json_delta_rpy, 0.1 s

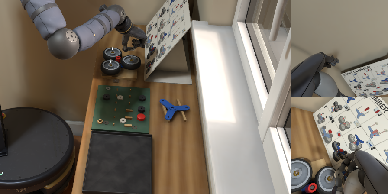R 493 -173 855, 0 0 -100, 91 42 0, 7, tips 17 30 106, 18 62 108, 6 43 69, -10 41 60, -22 41 55. L 610 -24 1313, 0 0 -100, -100 0 0, 96, tips 15 12 123, 21 -106 124, 4 -106 125, -13 -107 122, -28 -104 102. Camera 111 -1605 1815, 24 74 -63, 97 -24 8

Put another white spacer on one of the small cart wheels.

{"right": {"position": {"x": -0.2, "y": -0.2, "z": -4.1}, "rotation": {"roll": -0.1, "pitch": 1.1, "yaw": 0.0}, "grip": 0.05}}
